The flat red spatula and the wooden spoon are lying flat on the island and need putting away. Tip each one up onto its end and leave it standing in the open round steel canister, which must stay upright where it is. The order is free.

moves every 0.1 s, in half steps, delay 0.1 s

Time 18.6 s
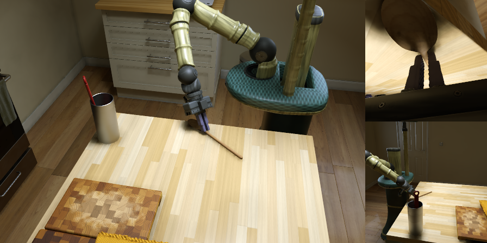C539 R519715507531580449577511563009e498618598

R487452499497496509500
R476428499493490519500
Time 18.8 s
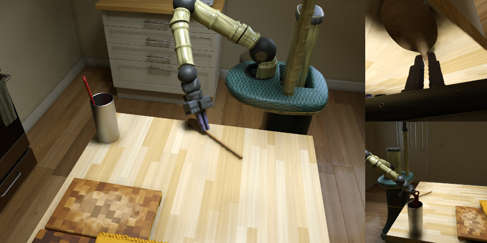C539 R518713506530581449576511564009e499617598

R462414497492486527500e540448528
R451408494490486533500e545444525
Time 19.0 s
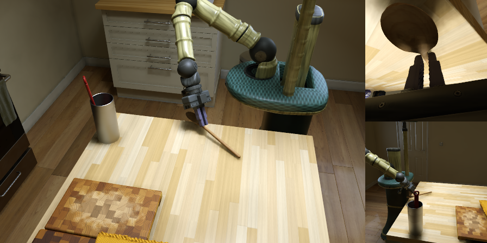C539 R516705506527581448573518566011e502613602

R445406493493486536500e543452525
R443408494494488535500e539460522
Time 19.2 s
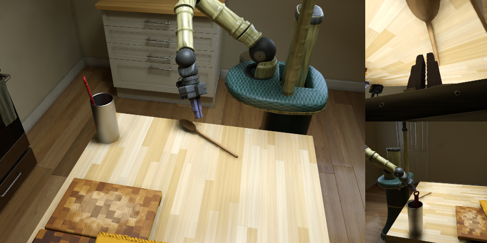C539 R510695506520582447567529569000e507606604

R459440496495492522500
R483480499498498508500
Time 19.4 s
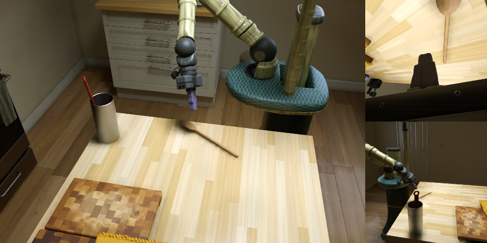C539 R504685505511583446558539571000e512602606

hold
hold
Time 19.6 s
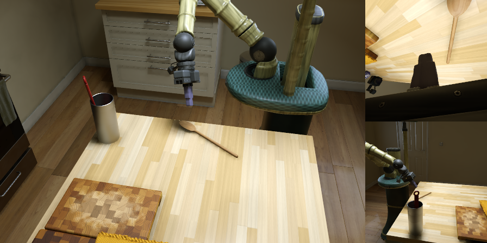C539 R502682505508583445556541572000e513601607

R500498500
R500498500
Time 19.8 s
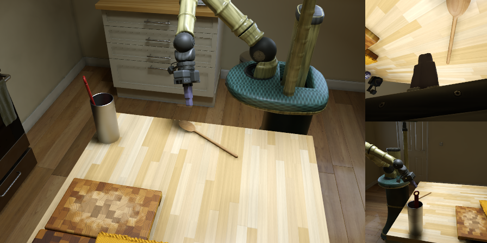C539 R502682505508583445556541572000e513601607

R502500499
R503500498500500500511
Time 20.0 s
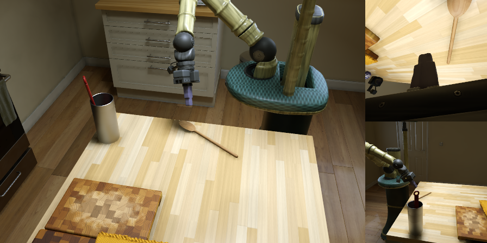C539 R501682505508583445556541572000e513601607

R514500500502500496500
R526502502503500491519
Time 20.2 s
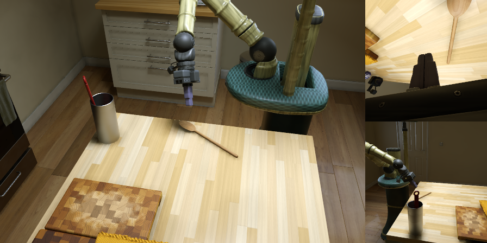C539 R502682505508583445556541572010e513601607

R531506503504502481500
R528512503506504472505
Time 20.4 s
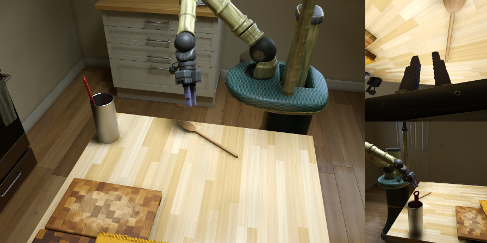C539 R504682505511584446558539572029e513601607

R521524503507506471500
R518536502509506470500e455562501
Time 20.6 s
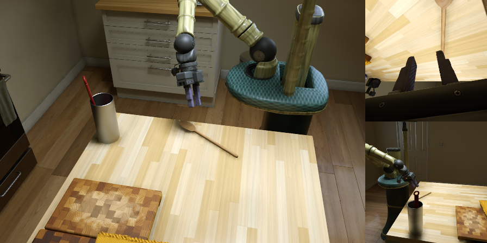C539 R508683505519583448562531572034e510604607

R516556502507504471500e446582502
R508580502505502478500
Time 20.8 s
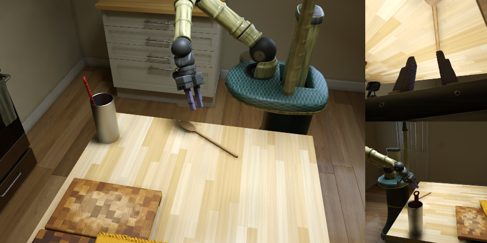C539 R510687506527582450567521571034e505610607

R504590499502502489500
R504586499
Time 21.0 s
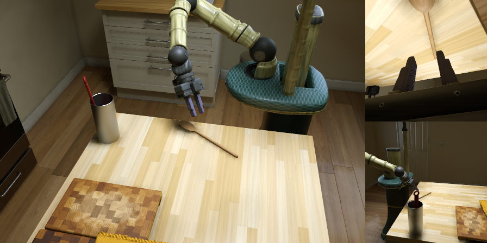C539 R511696506534581451569514571034e500619607

R503570501500500500500
R500554500
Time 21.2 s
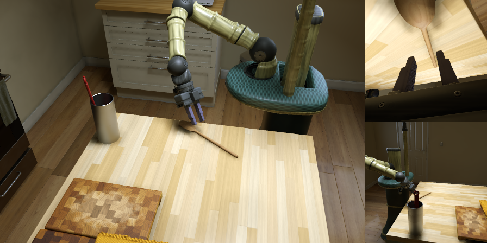C539 R511706506535580451570512571034e496625605

R500536500
R500524500
